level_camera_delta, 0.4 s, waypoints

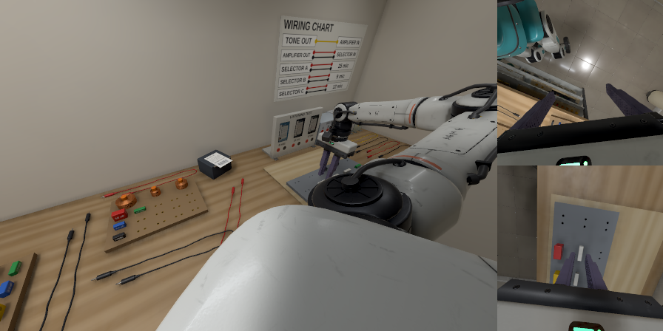R 317 423 543, 0 100 0, -49 0 87, 26. L -324 214 -299, 0 100 0, -43 0 -90, 128. Base. Head -64 35. Camera 1356, 0 57 82, 100 0 0

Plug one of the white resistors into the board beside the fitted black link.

R500537501500500500500 L500500500 B500500500 E500500
